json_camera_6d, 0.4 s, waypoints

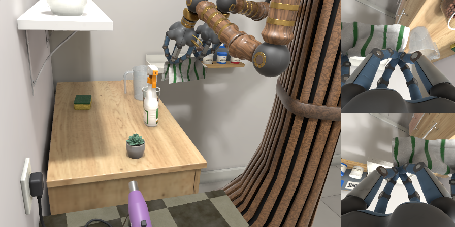R 141 -281 1470, -32 65 68, -94 -33 -13, 0, tips 0 -5 178, 12 0 173, 2 13 177, -9 4 178. L 9 -243 1360, -33 66 68, -13 68 -72, 0, tips 0 10 179, 14 3 176, 1 -9 176, -11 -3 178. Base. Camera 1319, 6 -92 -39
{"right": {"position": [0.141, -0.281, 1.470], "rotation": [-0.138, 0.683, -0.717, -0.937, -0.325, -0.130], "gripper": 0.000, "thumb": [0.000, -0.005, 0.178], "index": [0.012, 0.000, 0.173], "middle": [0.002, 0.013, 0.177], "ring": [-0.009, 0.004, 0.178]}, "left": {"position": [0.009, -0.243, 1.360], "rotation": [0.936, 0.323, 0.136, -0.131, 0.682, -0.719], "gripper": 0.000, "thumb": [0.000, 0.010, 0.179], "index": [0.014, 0.003, 0.176], "middle": [0.001, -0.009, 0.176], "ring": [-0.011, -0.003, 0.178]}, "base": [0.000, 0.000, 0.000]}

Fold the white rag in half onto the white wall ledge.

{"right": {"position": [0.170, -0.272, 1.528], "rotation": [-0.373, 0.555, -0.743, -0.907, -0.387, 0.166], "gripper": 0.000, "thumb": [0.000, 0.022, 0.157], "index": [-0.015, 0.000, 0.153], "middle": [0.000, -0.024, 0.147], "ring": [0.032, 0.000, 0.144]}, "left": {"position": [0.007, -0.251, 1.455], "rotation": [0.908, 0.387, -0.161, -0.369, 0.555, -0.746], "gripper": 0.000, "thumb": [0.000, -0.019, 0.157], "index": [-0.020, 0.000, 0.149], "middle": [0.000, 0.027, 0.147], "ring": [0.029, 0.000, 0.145]}, "base": [0.000, 0.000, 0.000]}
